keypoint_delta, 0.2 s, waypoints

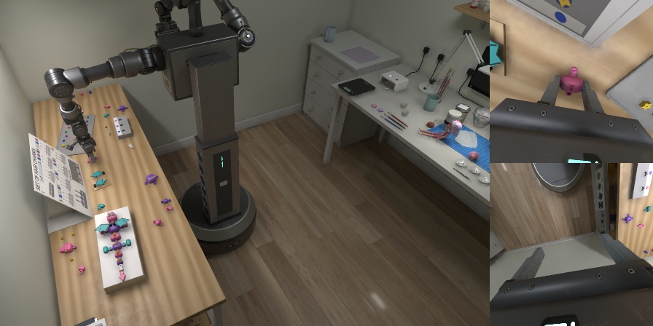R -442 882 1981, 0 100 0, -89 0 -45, 110. L -835 1281 1428, 0 100 0, -64 0 77, 40. Base. Camera 1299, 0 68 73, 100 0 0

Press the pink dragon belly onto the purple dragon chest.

R499500500 L500501500506499492493499507 B500500500
